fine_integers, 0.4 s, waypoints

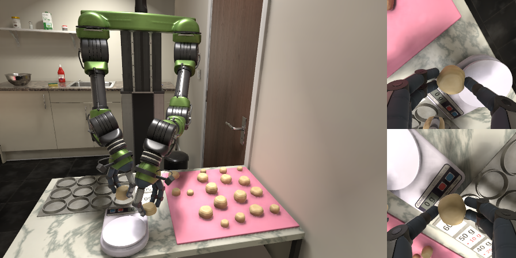R 604 -93 85, 1 0 -100, -71 -70 -1, 41, tips 0 -29 146, 12 29 147, -12 29 146. L 712 -10 88, -1 0 -100, 75 -66 -1, 39, tips 0 28 145, 12 -28 147, -12 -28 147. Base. Camera 1361 -34 563, -92 22 -32, 22 97 4
60363,-9285,8529,-28950,12058,-111,4123,0,-2902,14556,1151,2944,14665,-1152,2918,14630,71153,-987,8783,-28561,-12940,129,3949,0,2835,14504,1152,-2823,14653,-1151,-2825,14682,0,0,0

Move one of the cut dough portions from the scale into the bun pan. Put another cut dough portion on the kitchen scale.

54733,-9661,4533,-28975,12069,-1,3822,0,-2752,14471,1152,2763,14644,-1152,2810,14600,75224,-8137,8023,-28508,-13211,-11,3767,0,2744,14479,1151,-2794,14581,-1152,-2701,14668,-11,-3,-1
